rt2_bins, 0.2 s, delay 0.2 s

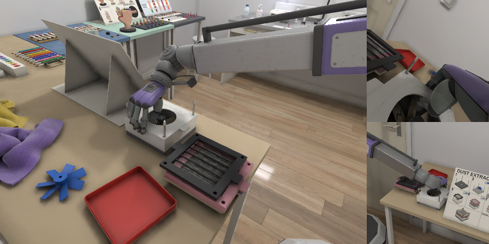R 739 119 815, -4 32 -95, 3 95 32, 16, tips 16 31 120, 19 63 123, 4 62 122, -12 61 119, -28 61 108. Base. Camera 391 517 1216, 40 -71 -58, -85 -52 5

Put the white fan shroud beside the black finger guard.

0 128 128 131 125 126 129 252 127 127 128 128 128 128 128 128 128 128 128 128 128 128 128 128 128 128
